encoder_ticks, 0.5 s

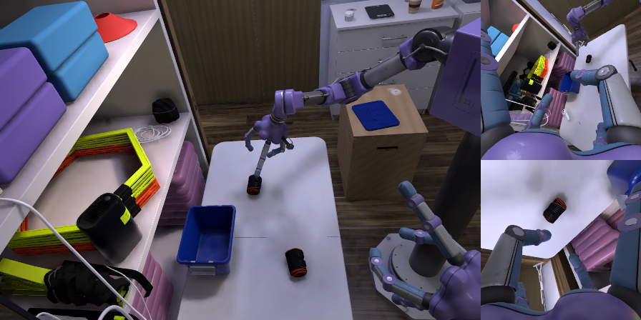R joints 15 44 105 69 -123 90, 591 -546 232, 31 -29 -90, 66 -61 43, 60, tips 0 -40 179, 144 0 160, 0 40 179, -146 0 158. L joints 62 14 60 138 -131 72, 726 144 554, 0 -97 -23, -100 2 -8, 60, tips 0 40 179, 146 0 157, 0 -40 179, -146 0 158. Camera 1078 303 1140, -30 -66 -69, -83 54 -15
2214,2547,3241,2838,653,3077,60,0,-40,179,144,0,160,0,40,179,-146,0,158,2749,2208,2727,3616,563,2872,60,0,40,179,146,0,157,0,-40,179,-146,0,158

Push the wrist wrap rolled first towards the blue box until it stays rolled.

2217,2585,3291,2985,544,3189,60,0,-40,179,146,0,157,0,40,179,-146,0,157,2749,2207,2728,3616,563,2872,60,0,40,179,146,0,158,0,-40,179,-145,0,158
